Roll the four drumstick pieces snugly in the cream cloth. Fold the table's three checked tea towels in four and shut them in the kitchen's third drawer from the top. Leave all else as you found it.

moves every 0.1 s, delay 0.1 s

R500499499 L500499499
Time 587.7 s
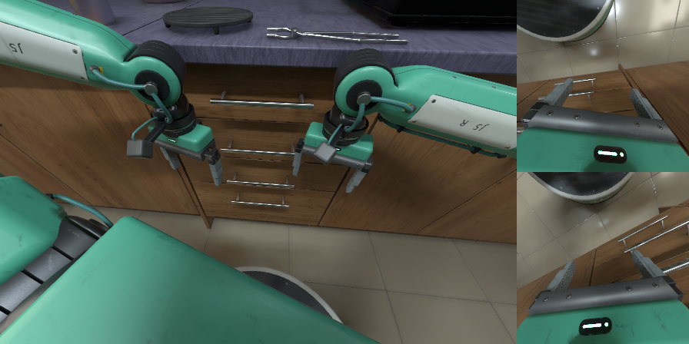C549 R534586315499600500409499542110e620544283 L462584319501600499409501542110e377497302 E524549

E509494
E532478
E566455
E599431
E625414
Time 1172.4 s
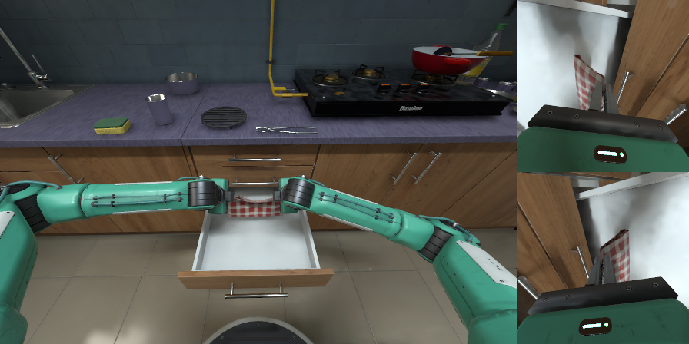C543 R519640366490579561503561421005e611611302 L472639366520578559505439579005e372582309 E500542

R500511519 L499511518
R500512514 L500513514
R500513512 L500513512
R500511504 L500511505
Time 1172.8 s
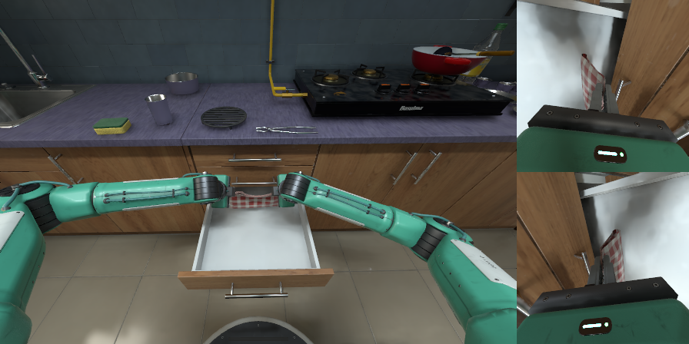C543 R519645373490579561503561421005e609612303 L472645373519578560505438579005e375585310 E500542

R500508496 L500508497500500500500
R500506492499500500500 L500506492499500500500
R501507492 L500506491
R501507488499500500500 L501506488499500500500
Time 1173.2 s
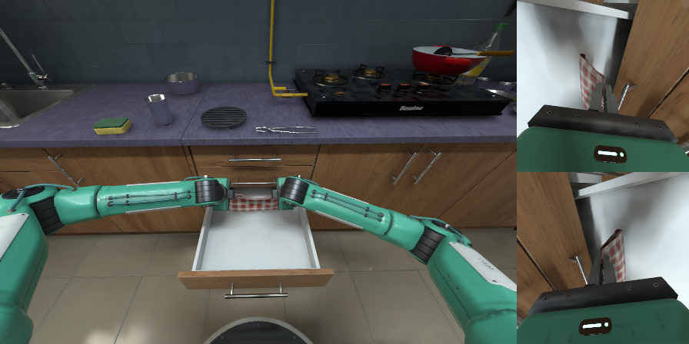C543 R519649371490579560503560420005e610613302 L472649370519578559505439579005e375586310 E500542

R501506484499500500500 L501506484499500500500
R500505481 L500505481499500500500e497502497
R500505481499499500500 L500506481499500500500
R500509481498499500500e504503495 L501509481498500500500
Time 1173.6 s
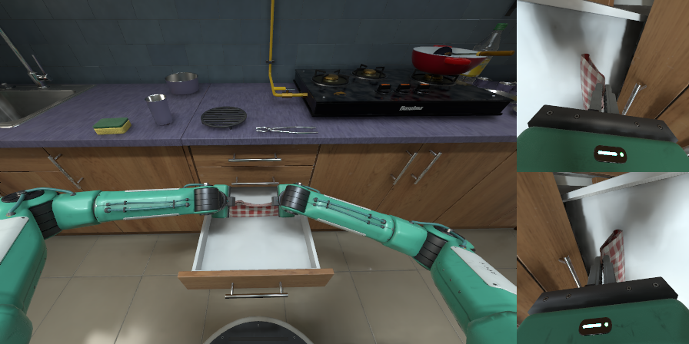C543 R519651364489580559503559420005e611616299 L472651364519579558505440580005e373588308 E500542

R501513480497500500500e504504494 L501513480498500500500
R501515479497500500500e503506493 L500515479498500500500
R500515479498500500500 L500516479497500500500
R500515482498500499500 L501516482
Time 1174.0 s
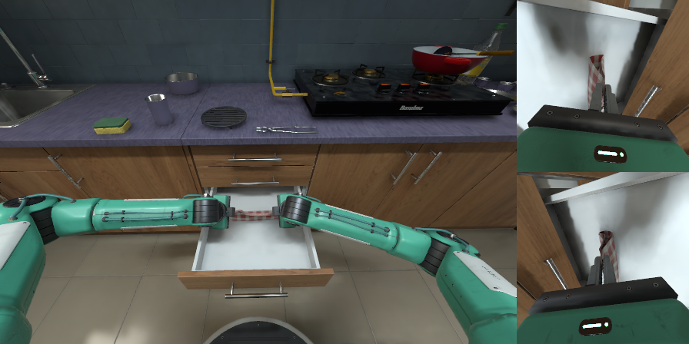C543 R519657356489582556503556418005e613618296 L472657355520581555505443582005e373591307 E500542

R501516486498500499500 L501515486498500500500
R501515488498500500500 L501515488
R500516488 L500515488498500500500
R500515488499500500500 L500515487
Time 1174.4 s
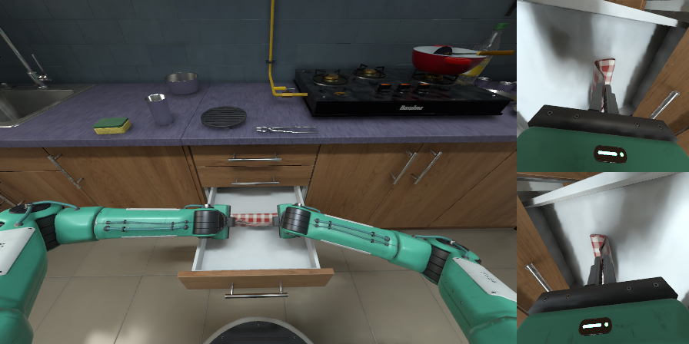C543 R519664350489584554503554416005e613621293 L472664350520583553505446584005e373595305 E500542

R500515488498500500500 L500515488498500500500
R501516489 L501516489
R501517490498500500500 L501517490498500500500e503506499
R501518490497500500500 L500519490498500500500
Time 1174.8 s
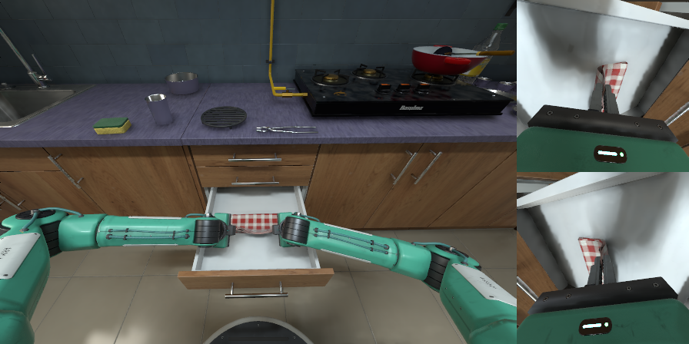C543 R519671346489585552503552415005e614623290 L472671345519584550505448585005e373599304 E500542

R500517491 L500517492498500500500
R500511495 L500511494
hold
R500499499
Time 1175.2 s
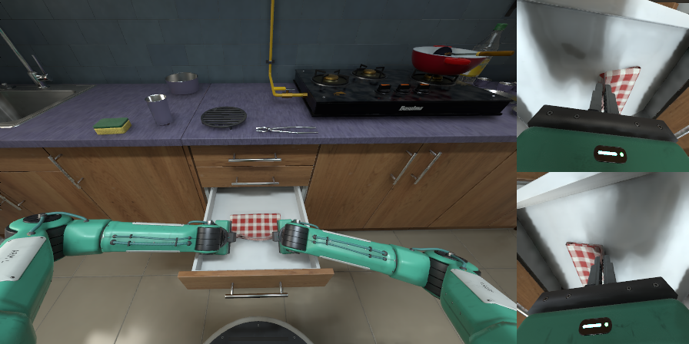C543 R519676344489586550503551414005e613625288 L472676343520585549505449586005e374601303 E500542

hold
hold
hold
R500499500
R500498500 L499498500
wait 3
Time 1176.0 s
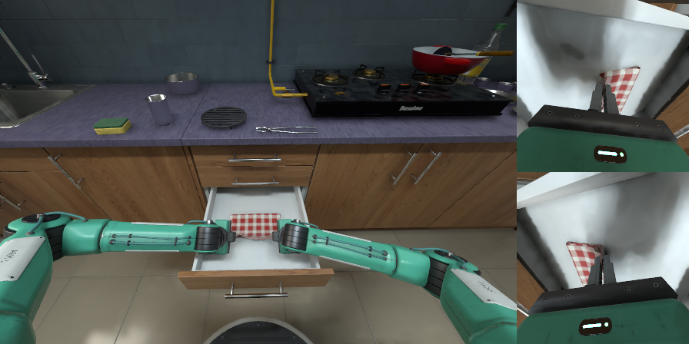C543 R519676344489586550503551414005e613625288 L472676343519585549505449586005e374601303 E500542

hold
R500502498 L501502498501500500500
R500505496501500500500 L501505496
L500504496501500500500
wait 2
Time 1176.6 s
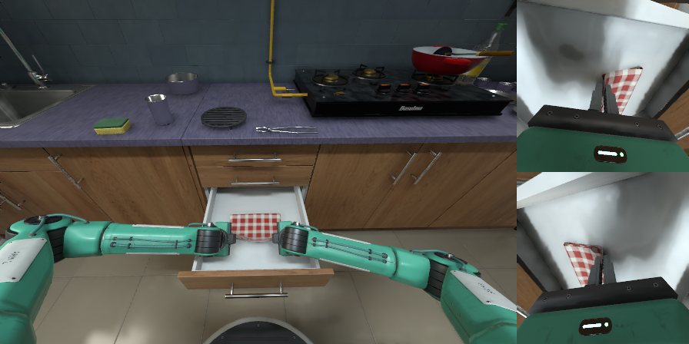C543 R519677343489585551503551414005e613626287 L472677342520584550505448585005e374602302 E500542

hold
R500500499501500500514 L500499500500500500513
hold
hold
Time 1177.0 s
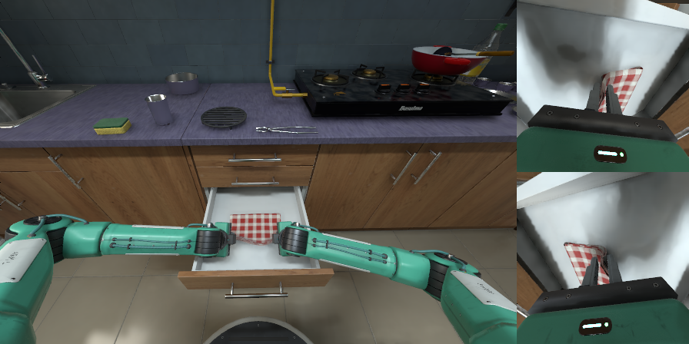C543 R519677343489585551503552415019e613626287 L472677342520584550505448586018e374602302 E500542

hold
hold
R500499500
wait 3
R500496495499500500503 L500497495500500500503
R500493491499500500506 L500494491499500500506
R501492490499500500500 L500492489
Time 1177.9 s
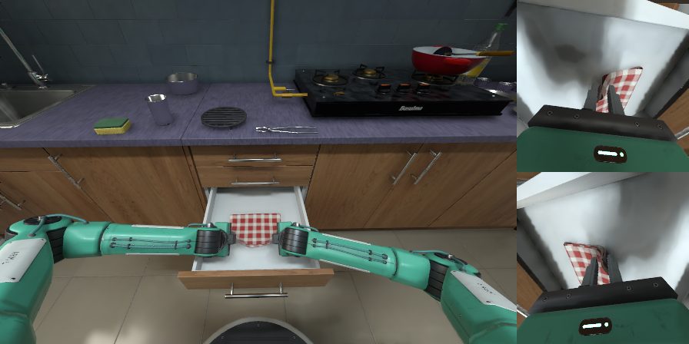C543 R519677341489586551503551414025e614626287 L472677341520585550505449586024e373602302 E500542

R501492490 L501491490499500500503
R500486491 L501486491500500500500
R500479492501500500506 L500479493502500500503
R500476494502500500500 L500476494503500500500
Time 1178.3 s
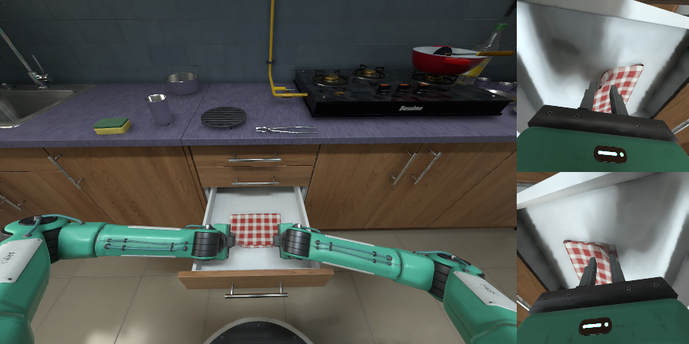C543 R519672338489586550503551414030e615625286 L472672337520585549505449586030e372601301 E500542

R500475495503500500500 L500475495503500500500e497490503
R500470499505500500500 L500470499505500500500
R500465502507500500504e501490510 L501465502507500500504
R499462504508500500500 L501462504507500500500
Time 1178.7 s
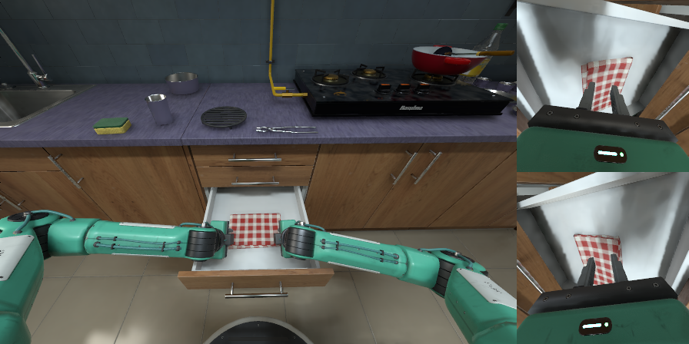C543 R519660337489583555503556417035e616622289 L472660336520582554505444583034e370596302 E500542

R500462504508500500500 L500461504508500501500
R500462504508500500500 L500462504508500501500
R500465504508500500500 L500465504508500500500
R499477503 L500477503e499490503
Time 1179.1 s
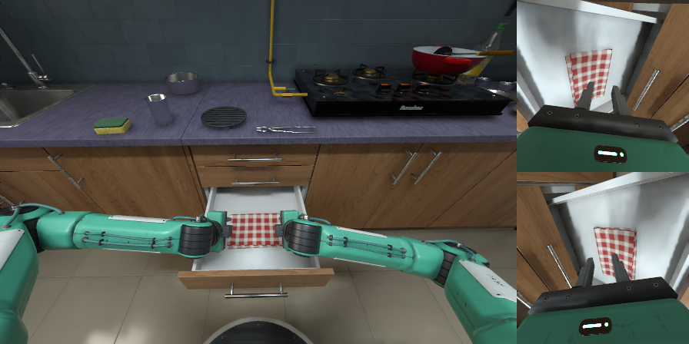C543 R519644339489576564503565424035e616618293 L472644338520575563505435576034e369591304 E500542

L500491501502500500503e500494502
hold
R500500499
hold
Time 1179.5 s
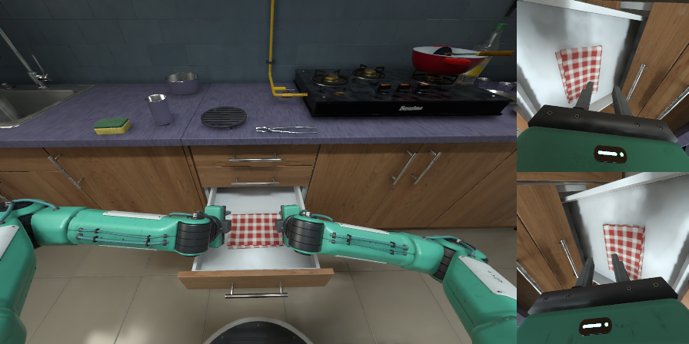C543 R519641339489574566503567426035e615618294 L472640339520573565505433574037e369590304 E500542

L500500499
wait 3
R500498499 L500498499
R500495499 L500495499
R500491500e501491501 L500491499e501492501
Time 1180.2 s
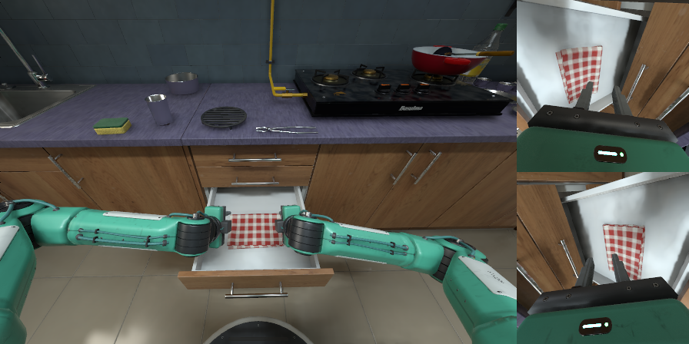C543 R519640339489574566503567426035e615618294 L472640339520573565505433574037e369590304 E500542

R500487500e501485500 L500487499e501487501
R501484499e501482499 L500483499e501483500
R500481499e500481499 L500481499e500481500
R500476499e500478500 L500477500e500478501
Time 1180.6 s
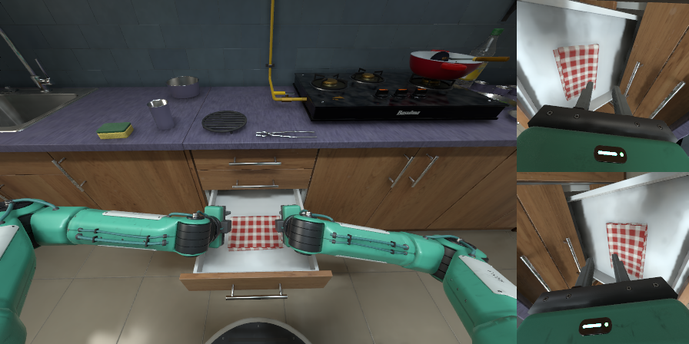C543 R519640339489574566503567426035e615617294 L472640339520573565505433574037e369590304 E500542

R500472499e500477502 L500473500e500476501
R500474499e500478502 L500474499e500478501
R500478500e500479501 L500477499e501480501
R500479500e500480500 L500479500e501480500
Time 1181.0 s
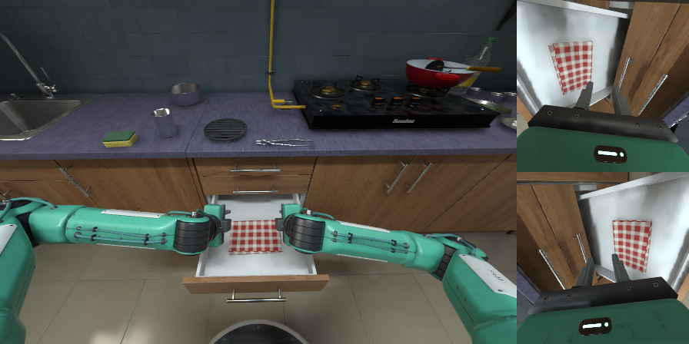C543 R519638339489574566503567426035e615617295 L472638339520573565505433574037e369589304 E500542

R500479499e500480499 L500479500e501480500
R500478499e500479499 L500478499e501479500
R500478499e500478500 L500477499e501478501
R500478499e501478500 L500478499e501479501
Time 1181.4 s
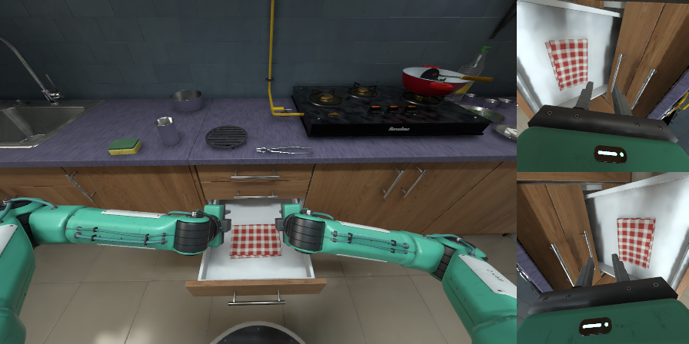C543 R519639339489574566503567426035e615617294 L472638339520573565505433574037e369589304 E500542

R500480499e501479499 L500480499e501480500
R500478499e501478499 L500478499e501479500
R501477499e500477500 L500476499e501478501
R501477499e500478500 L500477499e501479501
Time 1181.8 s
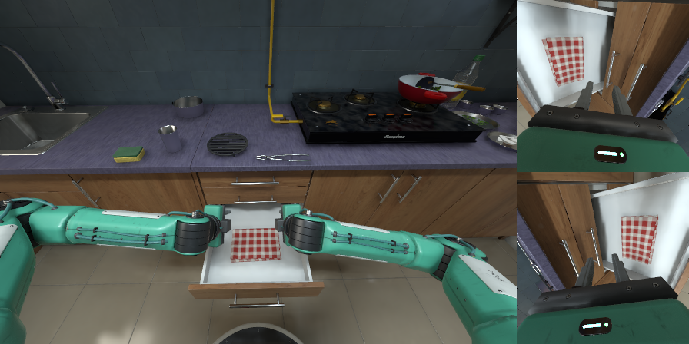C543 R519639339489574566503567426035e615617294 L472639339520573565505433574037e369589304 E500542

R500479499e500480500 L500479500e501480500
R500479500e500480500 L500480500e501480500
R500480500e500480500 L500480499e501480500
R500480499e500480500 L500480499e501480500
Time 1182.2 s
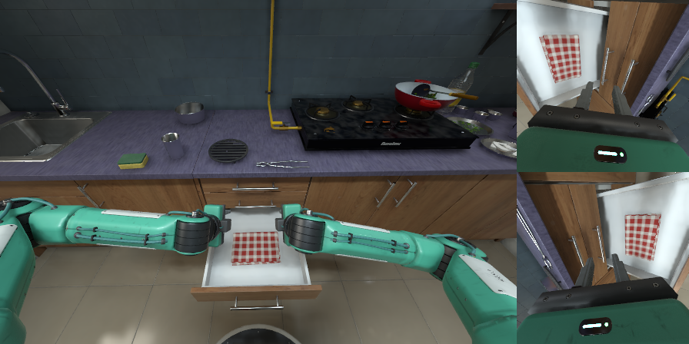C543 R519639339489574566503567426035e615617294 L472639339520573565505433574037e369589304 E500542

R500478499e500479500 L501478499e501479501
R500478499e500479500 L500478499e501479500
R500478499e500479500 L500478499e500479500
R500478499e500479500 L500478499e500479500
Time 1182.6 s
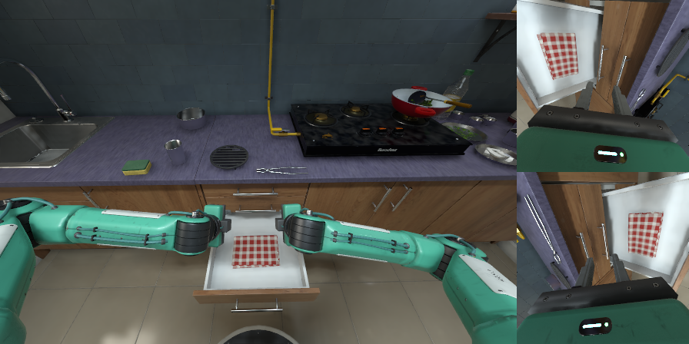C543 R519639339489574566503567426035e615617294 L472639339520573565505433574037e369589304 E500542

R500478499e500479500 L500478499e501479501
R500479499e500479500 L500478499e501480501
R500480499e500480500 L500479499e501480500
R500479499e500479500 L500479499e501480500
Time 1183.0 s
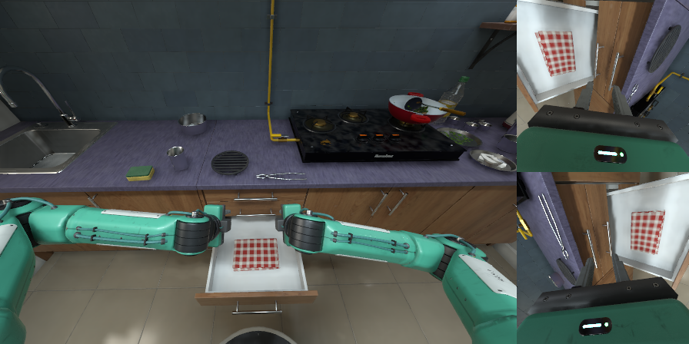C543 R519639339489574566503567426035e615617294 L472638339520573565505433574037e369589304 E500542

R500479499e500479500 L500479499e501480500
R500478499e500479500 L500479500e501480500
R500479499e500479500 L500479500e501479501
R500479499e500479499 L500479499e501479501
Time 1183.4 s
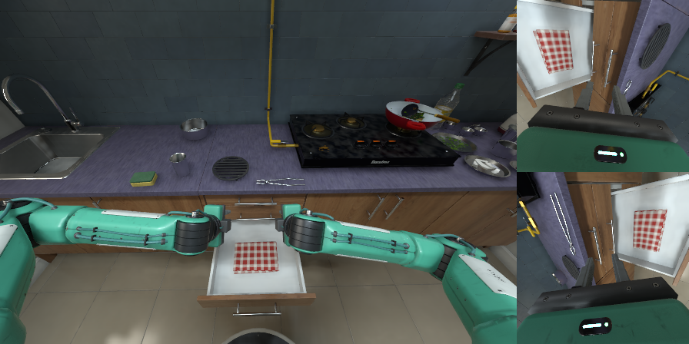C543 R519639339489574566503567426035e615617294 L472639339520573565505433574037e369589304 E500542

R501481499e501480498 L501481498e501481500
R501485499e501481497 L501485499e501483500
R500490499e501486499 L500490499e501488500
R500493500e500493500 L500494499
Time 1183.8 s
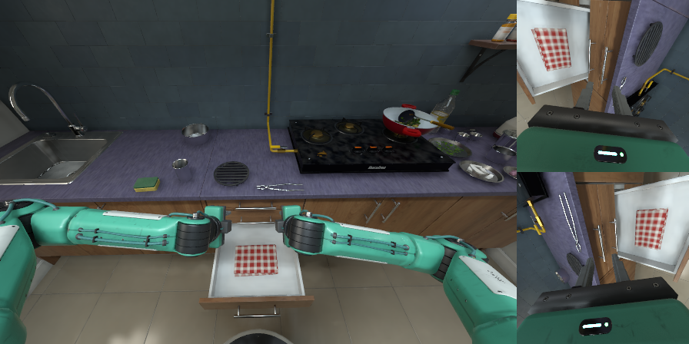C543 R519641339489574566503567426035e616618294 L472640339520573566505433574037e369590304 E500542

L500497499
hold
hold
hold
B500501499
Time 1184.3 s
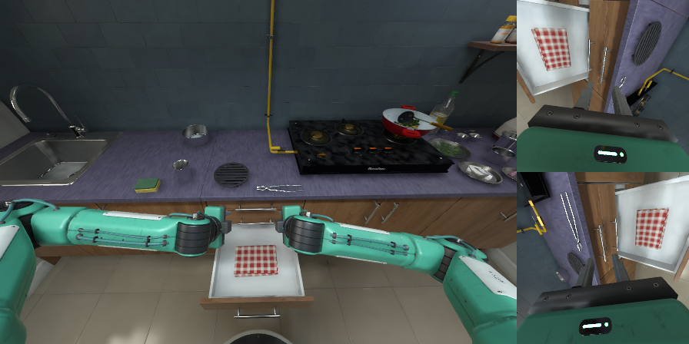C543 R519640339489574566503567426035e616618293 L472640339520573565505433574037e369590304 E500542

B498505492
B496512481
B493520470
B491527460
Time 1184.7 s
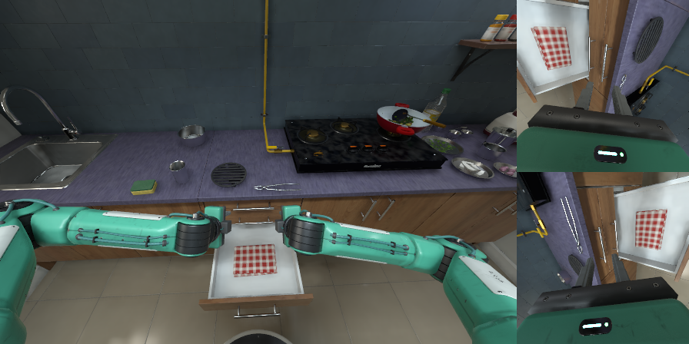C543 R519640339489574566503567426035e615617293 L472640339520573565505433574037e368590303 E500542

B489532450
B488538441
B487543434
B486547427
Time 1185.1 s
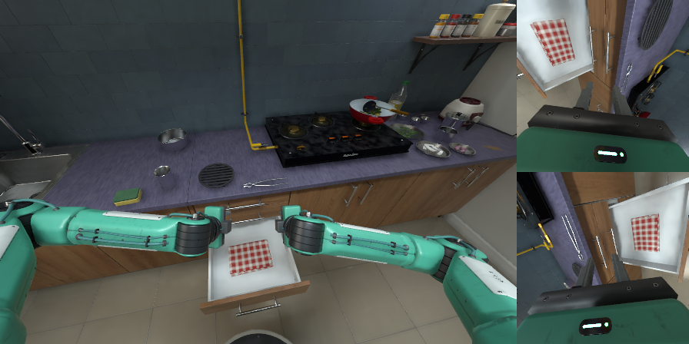C543 R519640339489574566503567426035e615618298 L472640339520573565505433574037e369590301 E500542

B485550423
R499499499 B484552420
B484553419
B484552419
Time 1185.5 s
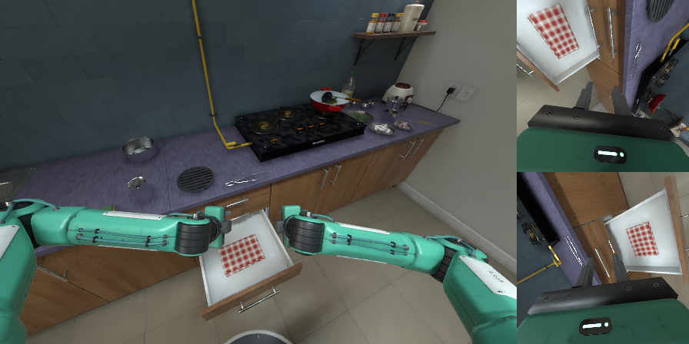C543 R519640339489574566503567426035e615618294 L472640339520573565505433574037e369590304 E500542

B485551421
B486549425
B486546430
B487541437
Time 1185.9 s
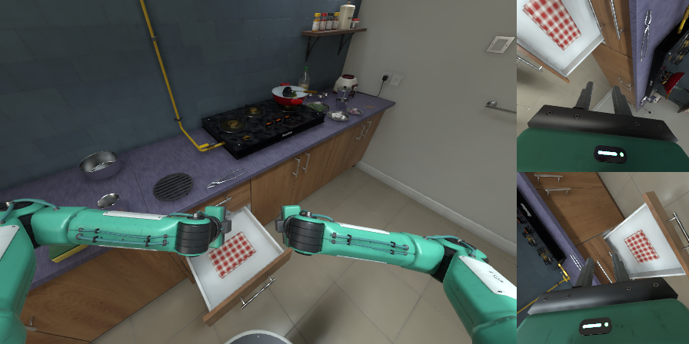C543 R519640339489574566503567426035e616618294 L472640339520573565505433574037e369590304 E500542

B488536444
B490530453
B492523463
B495516475
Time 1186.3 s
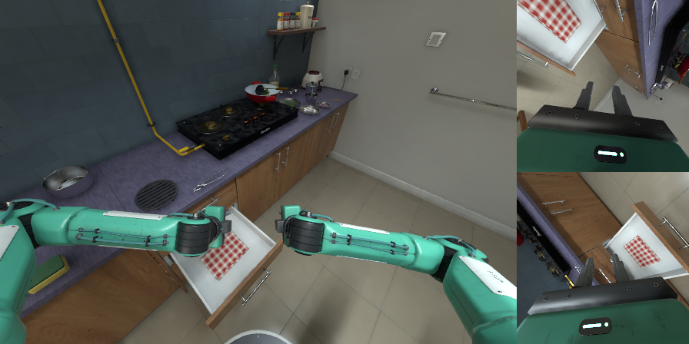C543 R519640339489574566503567426035e616618294 L472640339520573565505433574037e370590304 E500542

B497509486
B498503494
B498501493
B495502485
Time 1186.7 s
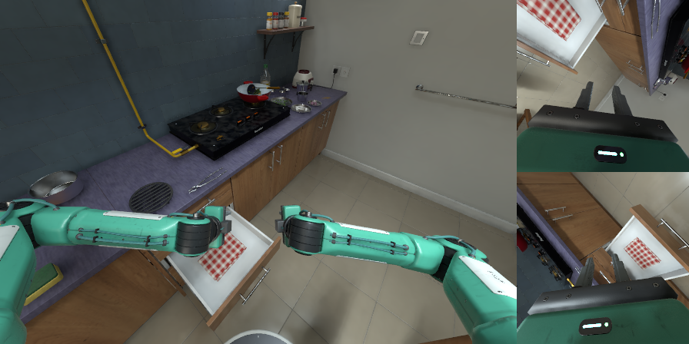C543 R519640339489574566503567426035e616618293 L472640339520573565505433574037e369590304 E500542

B492503476
B489504468
B486506460
B483507452
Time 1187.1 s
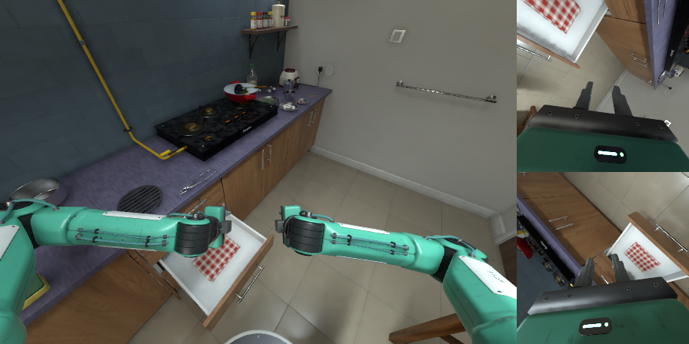C543 R519640339489574566503567426035e615618293 L472640339520573565505433574037e369590304 E500542

B481508445
B479508439
B478509433
B476510428
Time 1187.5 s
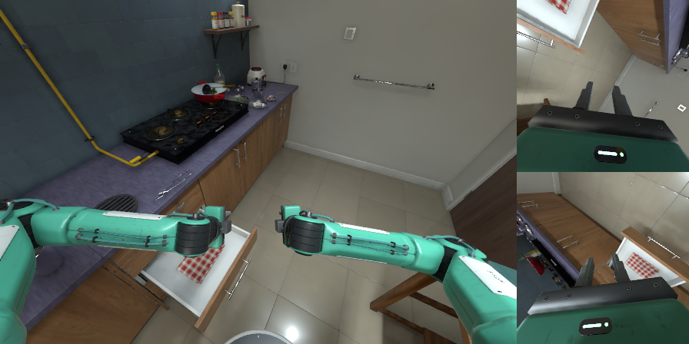C543 R519640339489574566503567426035e615618293 L472640339520573565505433574037e369590304 E500542

B474512423
B473512420
B472512417
B472513416
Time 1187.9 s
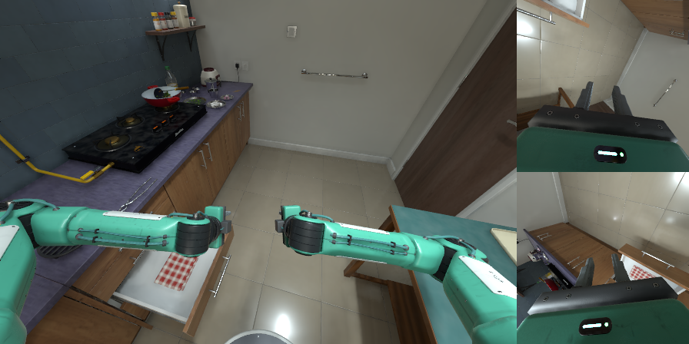C543 R519640339489574566503567426035e613618299 L472640339520573565505433574037e367590301 E500542

B472513415
B472513415
B472512416
B472512418
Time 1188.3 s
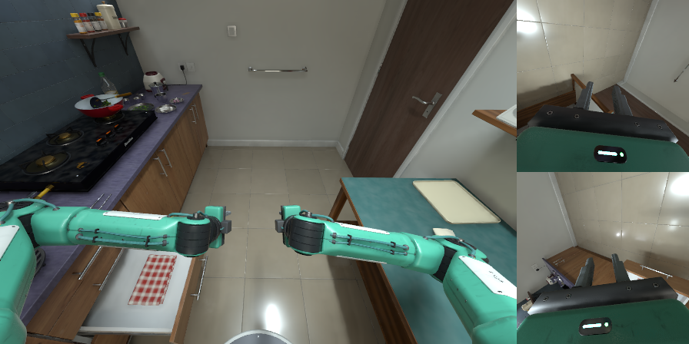C543 R519640339489574566503567426035e615618293 L472640339520573565505433574037e369590304 E500542

B473511421
B475511425
B476511429
B478510435
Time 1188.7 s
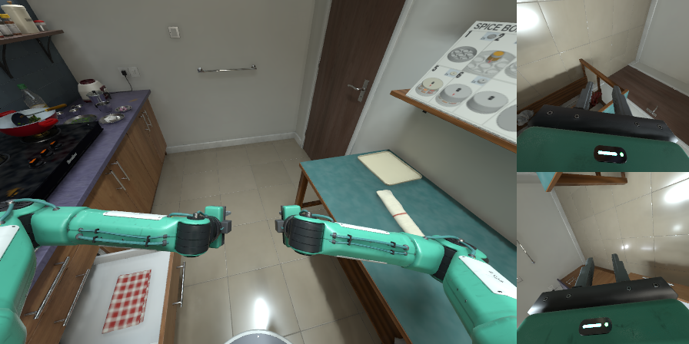C543 R519640339489574566503567426035e615618294 L472640339520573565505433574037e369590304 E500542

B480508441
B482507447
B484506454
B487505462
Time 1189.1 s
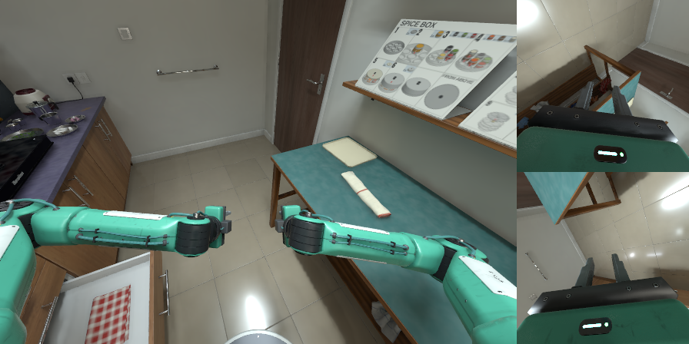C543 R519640339489574566503567426035e615618294 L472640339520573565505433574037e369590304 E500542

B490504470
B493503479
B496502488
B499500494
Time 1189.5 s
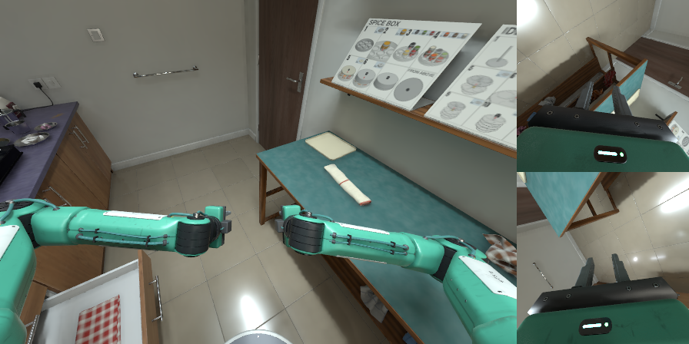C543 R519640339489574566503567426035e615618294 L472640339520573565505433574037e369590304 E500542

B500498493
B501495486
B502493476
B503490466
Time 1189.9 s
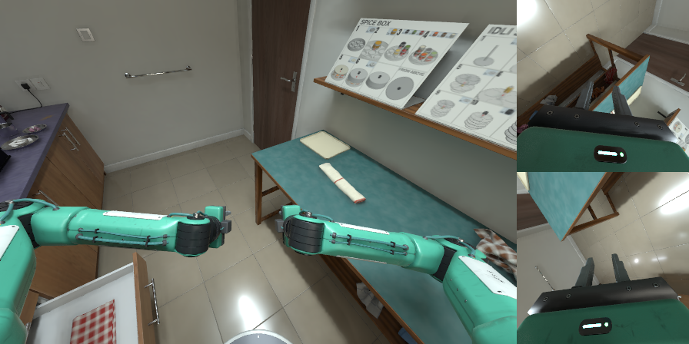C543 R519640339490574566503567426035e616618294 L472640339520573565505433574037e370590304 E500542

B503487457
B503483448
B503481441
B504480435
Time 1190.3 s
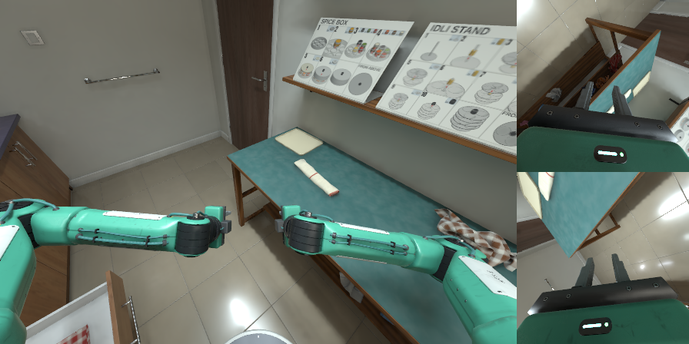C543 R519640339490574566503567426035e616618293 L472640339520573565505433574037e370590304 E500542

B504478429
B504476424
B504475421
B504475418
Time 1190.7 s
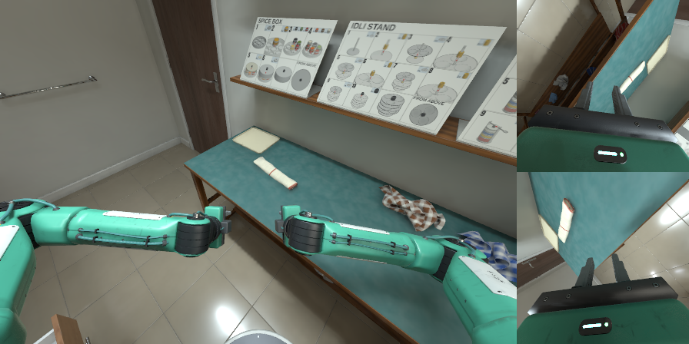C543 R519640339489574566503567426035e616618293 L472640339520573565505433574037e369590304 E500542

B504474416
B505474416
B505474418
B504475420
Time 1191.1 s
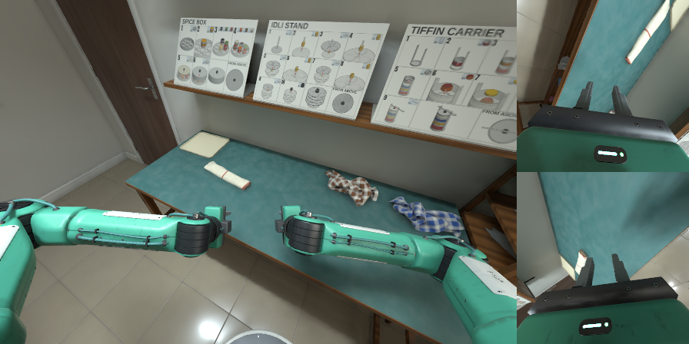C543 R519640339489574566503567426035e615618293 L472640339520573565505433574037e369590304 E500542

B504476423
B504478427
B504479433
B503481439
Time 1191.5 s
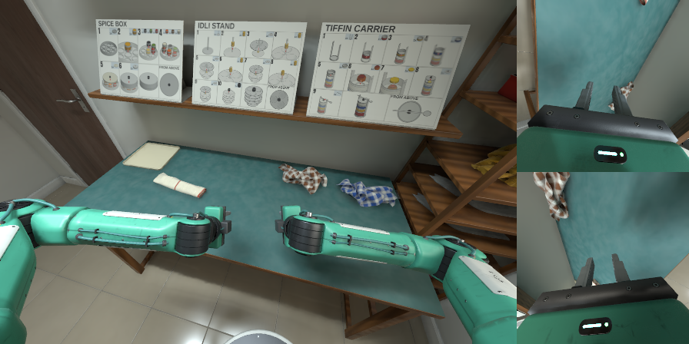C543 R519640339489574566503567426035e615618293 L472640339520573565505433574037e369590304 E500542

B503483446
B503486454
B503489463
B502492473
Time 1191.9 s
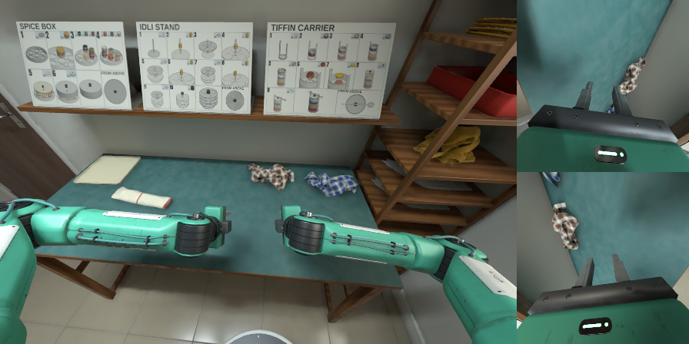C543 R519640339489574566503567426035e615618293 L472640339519573565505433574037e369590304 E500542

B501494482
B501497491
hold
hold
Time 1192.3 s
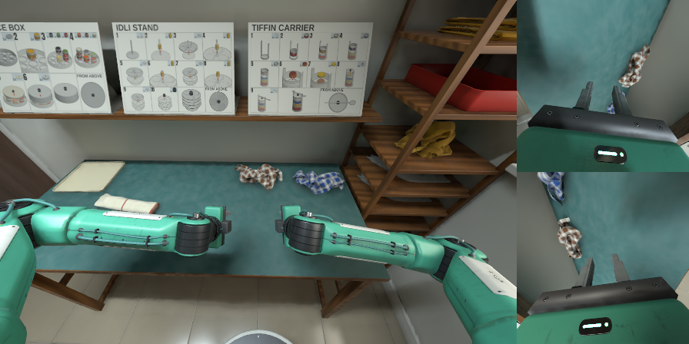C543 R519640339489574566503567426035e615618294 L472640339520573565505433574037e369590304 E500542

hold
hold
hold
R503501510498506503500 L502501507498494497500
